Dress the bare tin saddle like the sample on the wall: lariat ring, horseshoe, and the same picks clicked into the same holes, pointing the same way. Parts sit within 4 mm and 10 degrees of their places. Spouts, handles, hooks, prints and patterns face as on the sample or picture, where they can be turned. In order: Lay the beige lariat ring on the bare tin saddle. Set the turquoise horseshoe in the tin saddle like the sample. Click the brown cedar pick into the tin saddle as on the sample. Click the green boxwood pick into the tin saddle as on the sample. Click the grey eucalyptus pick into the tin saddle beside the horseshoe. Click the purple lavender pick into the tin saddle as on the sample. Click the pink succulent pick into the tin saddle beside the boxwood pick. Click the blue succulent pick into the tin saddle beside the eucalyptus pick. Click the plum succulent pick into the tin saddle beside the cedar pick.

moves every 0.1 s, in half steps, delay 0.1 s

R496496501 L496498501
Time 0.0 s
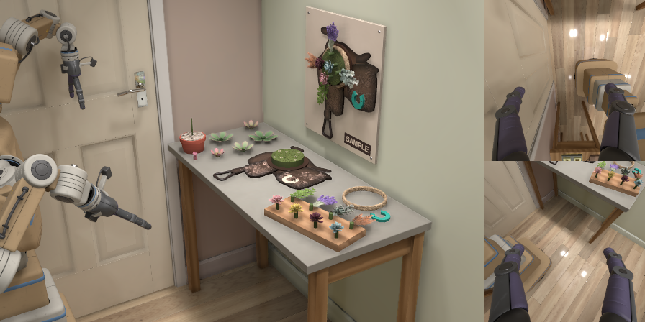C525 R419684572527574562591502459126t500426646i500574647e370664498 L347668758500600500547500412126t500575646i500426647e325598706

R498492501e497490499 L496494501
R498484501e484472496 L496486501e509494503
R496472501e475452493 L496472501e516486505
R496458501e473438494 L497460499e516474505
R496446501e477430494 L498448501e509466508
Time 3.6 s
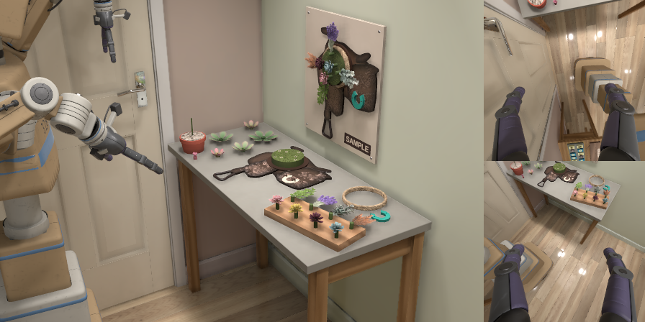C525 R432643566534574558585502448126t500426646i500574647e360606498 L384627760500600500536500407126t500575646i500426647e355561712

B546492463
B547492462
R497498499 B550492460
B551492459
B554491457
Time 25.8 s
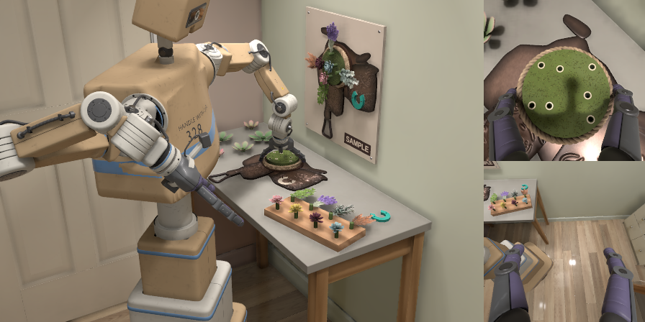C525 R484643516561574528540502408126t500426646i500574647e387607501 L530741776506584554599500488126t500582642i500418642e504632754

L501498502
L503498503
hold
hold
hold
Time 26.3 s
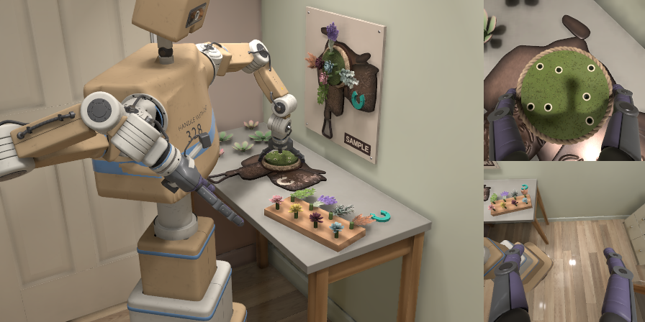C525 R484643515561574528540502408126t500426646i500574647e387607501 L530741776506584554599500488126t500582642i500417642e504632754

Lt500493503i500510504
Lt500498501i500503502
Lt500501499i500499499
Lt500503498i500497498
Lt500505496i500496496
Lt500509493i500492493
Lt500507495i500494495
Li500496497
L498494501
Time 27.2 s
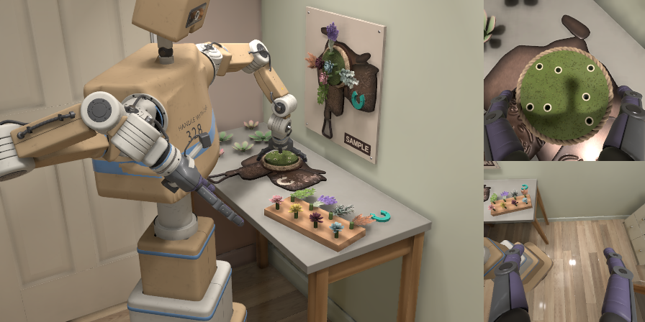C525 R484643515561574528540502408126t500426646i500574647e387607501 L530741776506584554599500488126t500591635i500410636e504632754

L498478501
L499458498499500498500
L509438482495498497500
L525430465491494499500t500494505i500505504
L542444441484492496500t500488508i500511508
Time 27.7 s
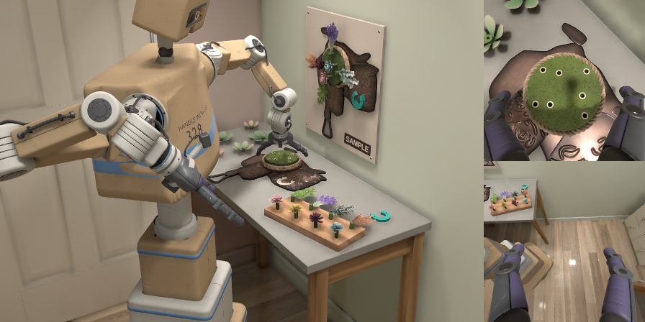C525 R484643516561574528540502408126t500426646i500574647e387607501 L531733775507585552599499488126t500592635i500409635e500629757

L557466422480488496500t500487509i500511508
L563486412478486496500t500487508i500512508
L563494412476486497500t500490505i500512506
L563496412476488497500t500491502i500512504
L565496411476488497500t500493500i500512502
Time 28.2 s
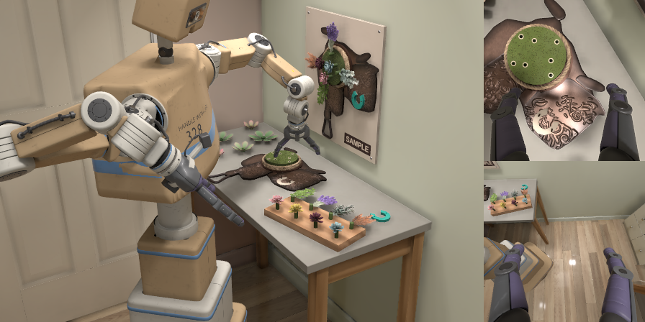C525 R485643515561574528540502408126t500426646i500574647e387607501 L545726755505593537600495499126t500575646i500422645e507627753

L563496412474486498500i500513501
L564496409474486498500t500497500i500512500
L563496412477486499500t500491500i500511500
L561496414477486499500t500491500i500511500
L561498414477486499500t500491500i500511500
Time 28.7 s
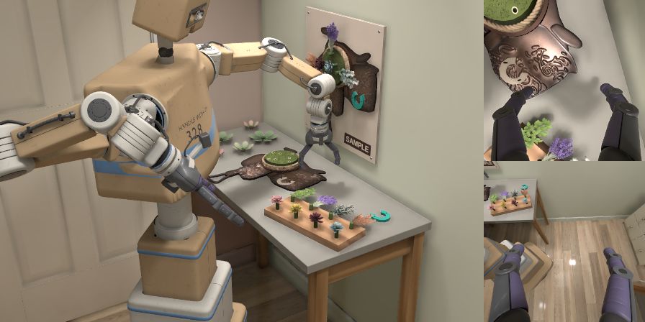C525 R484643515561574528540502408126t500426646i500574647e387607501 L562726731503599517599495513107t500566646i500441647e520629741

L559498419477488499500t500493500i500511500e541506443
L553500427479490500500t500493500i500511500e535506443
L542500441483492499500t500493500i500504500e529508451
L526502461489494499500t500492500i500505500
L516504476494496500500t500491500
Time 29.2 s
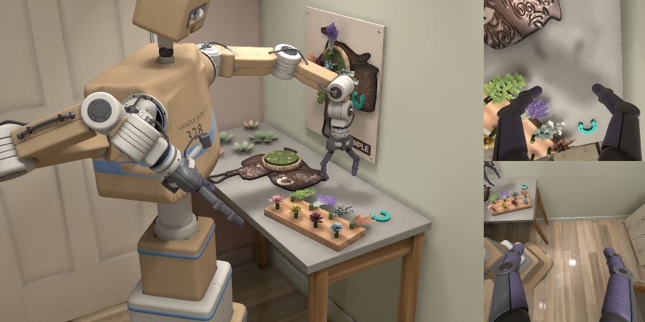C525 R485643515561574528540502408126t500426646i500574647e387607501 L576726711502600498597499524079t500553646i500456647e530631727

Lt500491500
Lt500497500i500510499
Li500501500
L498498501t500497500i500505500
Lt500498500i500496500 B500500499
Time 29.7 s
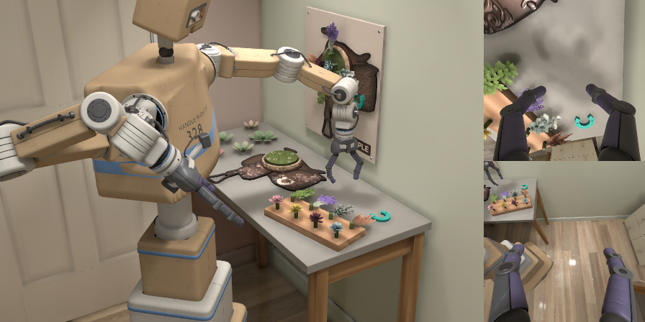C525 R484643515561574528540502408126t500426646i500574647e387607501 L578727707502600496597499525064t500544646i500463646e531632724

B500503491
B500508475
B500513458
B500516445
B500519435
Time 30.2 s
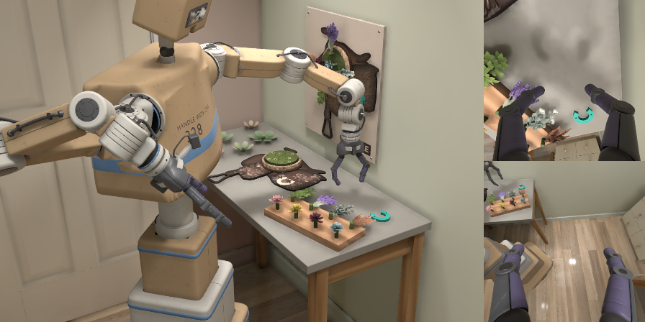C525 R478643515563574524534502406126t500426646i500574647e379607508 L584727701502600496598499519065t500542646i500460646e538632721

B500520432
B499520434
B499517443
B500513456
L498496501 B500508473
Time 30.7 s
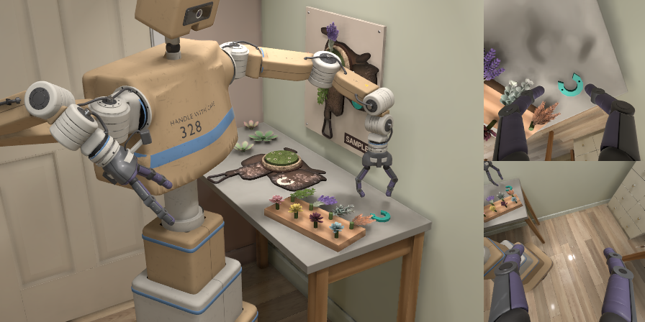C525 R454643521567574509511502401126t500426646i500574647e357607536 L600727677500600495600499496065t500542646i500459646e560632706

hold
hold
hold
hold
hold
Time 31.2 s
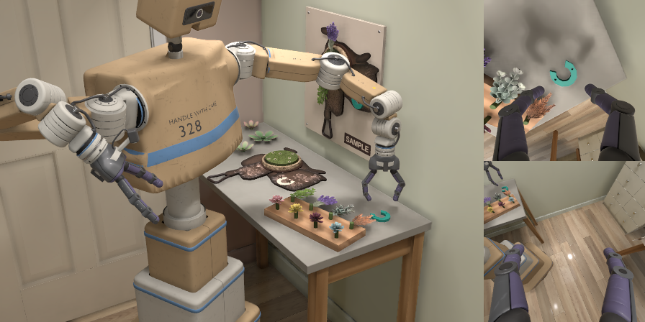C525 R450643522567574506507502400126t500426646i500574647e353607542 L603727671500600495600499491065t500542646i500459646e564632703

L499514503
L499530504500498500500
L499540504498496501500
L499542504498496501500
L499538504
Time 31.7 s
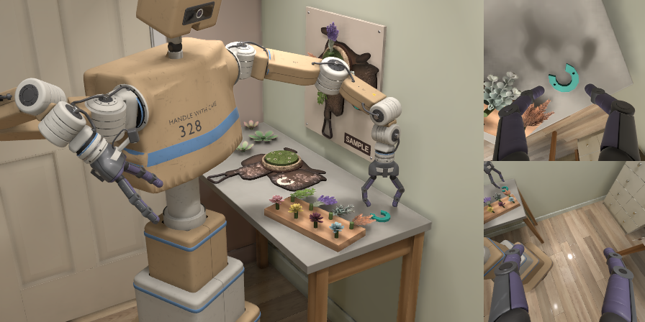C525 R450643522567574506507502400126t500426646i500574647e353607542 L603734672500600495600500493065t500542646i500459646e564635701

L499530503
L498522501500500500500
L498516501
hold
hold
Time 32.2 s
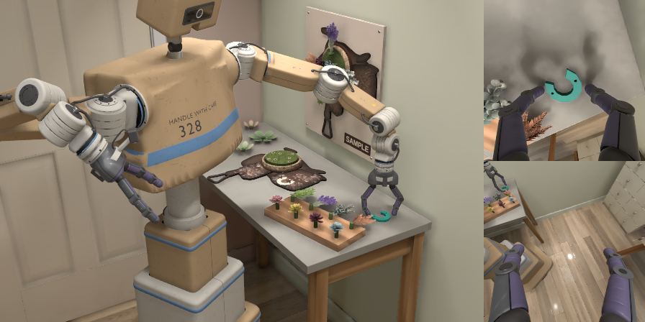C525 R450643522567574506507502400126t500426646i500574647e353607542 L603741672500600495600500494065t500542646i500459646e562641696

hold
Lt500494500i500506500
Lt500488500i500512500
L498498501t500488500i500512500
Lt500488500i500512500
Lt500497499i500505499
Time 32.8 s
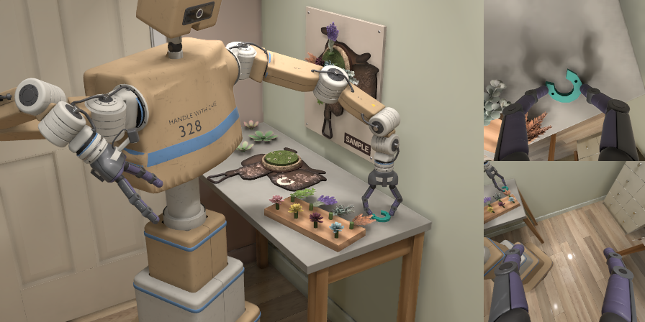C525 R450643522567574506507502400126t500426646i500574647e353607542 L603741672500600495600500494049t500533647i500467647e562641696

Lt500493498i500511498
Lt500494498i500511497
Lt500493498i500511497
Lt500492498i500513497
Lt500491498i500514497
Lt500490497i500515496
L499498503t500489497i500517495
L499488503
L499472503t500487497i500519495
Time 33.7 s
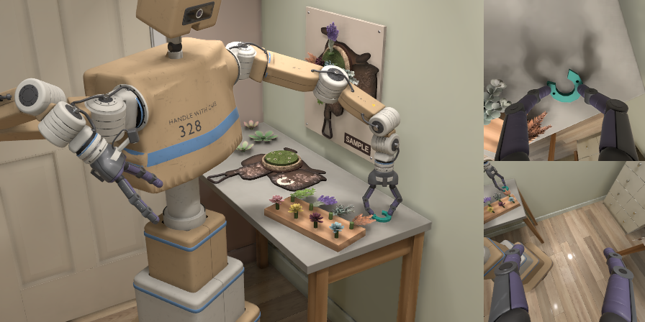C525 R450643522567574506507502400126t500426646i500574647e353607542 L603740672500600495600500494042t500529646i500470646e562641696

L497458503t500486496i500521494
L499450503
L499450503t500485496i500523493
L498454501
L498464501
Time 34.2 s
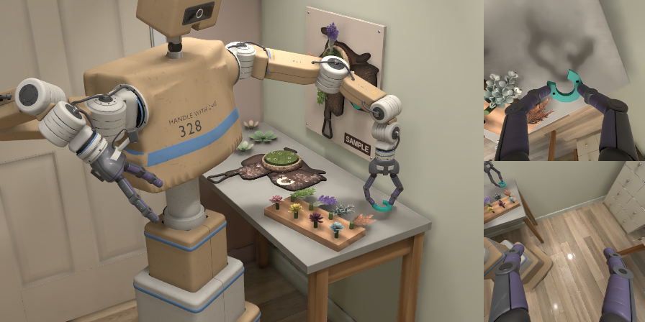C525 R450643522567574506507502400126t500426646i500574647e353607542 L603730672500600495600500494042t500529646i500470646e564635702

L498476501
hold
hold
hold
L497496503
hold
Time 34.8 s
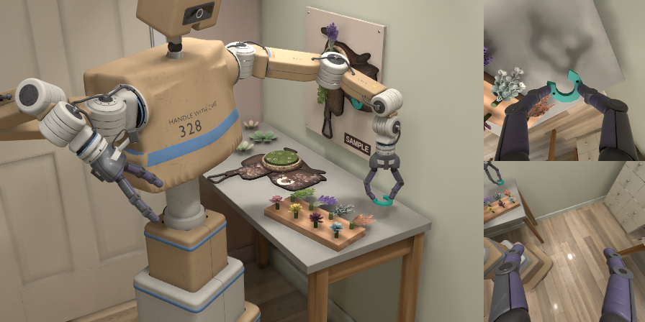C525 R450643522567574506507502400126t500426646i500574647e353607542 L603726672500600495600500494042t500529646i500470646e564632703

B500498507
L498498501 B501494520
B503489535
B504484547
B505481559
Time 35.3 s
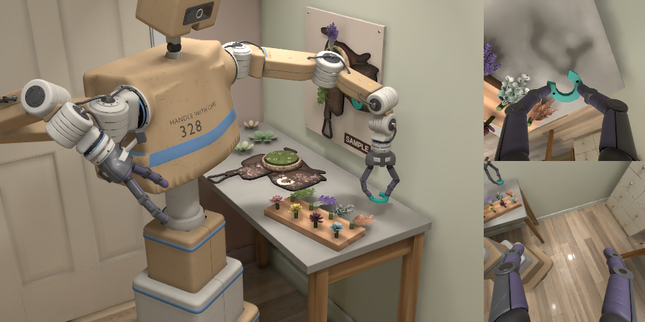C525 R455643520567574509512502401126t500426646i500574647e358607534 L600726678500600495600500499042t500529646i500470646e560632707

B505478568
B506477574
B506475577
B506475577
B506476574
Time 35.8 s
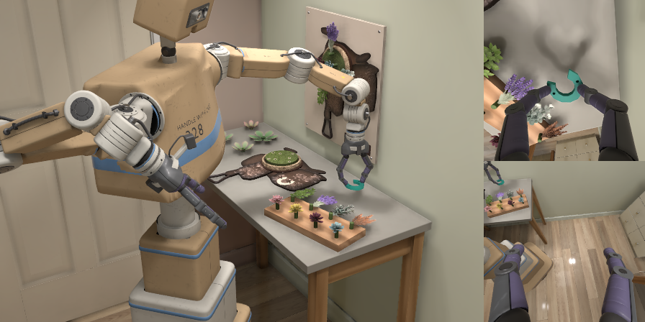C525 R481643514563574525535502407126t500426646i500574647e383607504 L583726702501600495597500523042t500529646i500470646e537632721

B505479565
B504482557
B504486546
B503490531
B501495517
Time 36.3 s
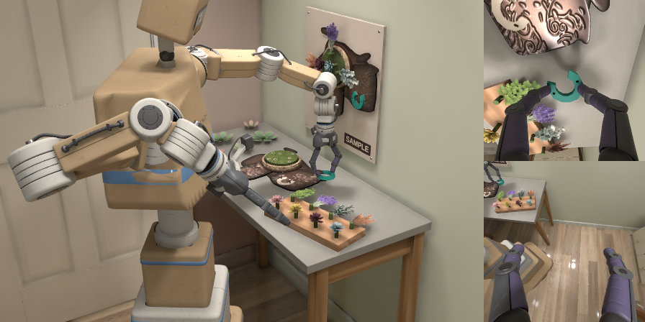C525 R505643514555574539556502417126t500426646i500574647e412607483 L563726720502600495590500544042t500529646i500470646e514632728

L498498501
hold
hold
hold
L497494499
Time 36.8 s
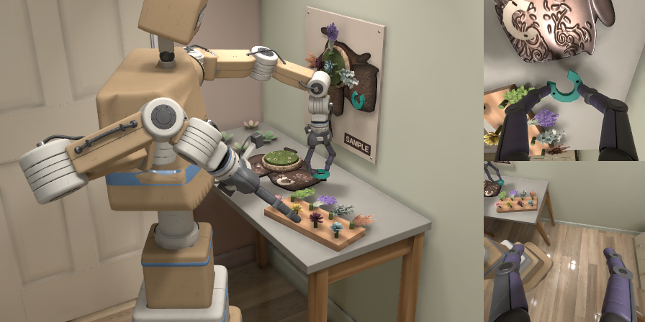C525 R508643515554574540558502419126t500426646i500574647e416607480 L560726723502600495588500547042t500529646i500470646e510632729

L496482501500502500500
L492470502500508500500
L485472505500518500500
L478482509502530499500
L476490510502536499500
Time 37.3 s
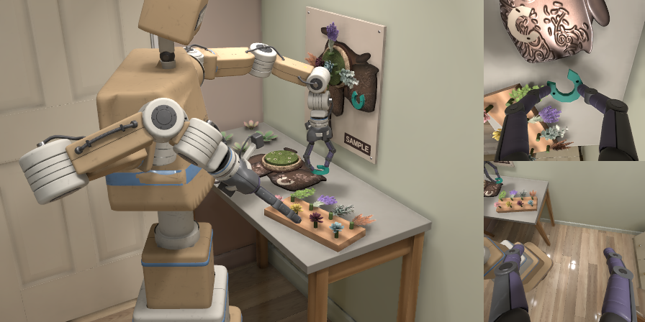C525 R508643514554574540558502419126t500426646i500574647e416607481 L559722723502600495591500541042t500529646i500470646e509629731

L473492508500540500500
L473494508500538500500
L473494508500538500500
L472494511503538501500
L474496510503538501500
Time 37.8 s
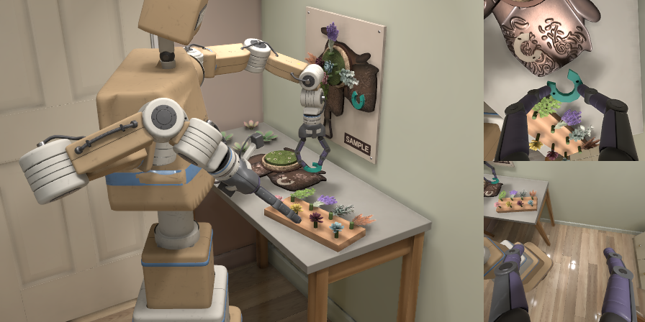C525 R508643514554574540558502419126t500426646i500574647e416607480 L552720725501600496600499508042t500529646i500470646e504627737

L473496508500540500500
L471498509500540500500
L472496511500538500500
L474496510500538500500
L473498508500538500500
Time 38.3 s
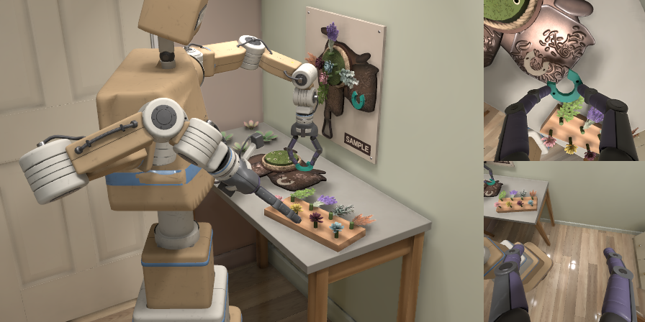C525 R508643514554574540558502419126t500426646i500574647e416607480 L546720728500600497596500473042t500529646i500470646e500625741

L471498509501538502500
L471498509501538502500
L474498510500538500500
L474498510500540500500
L474500510500540500500
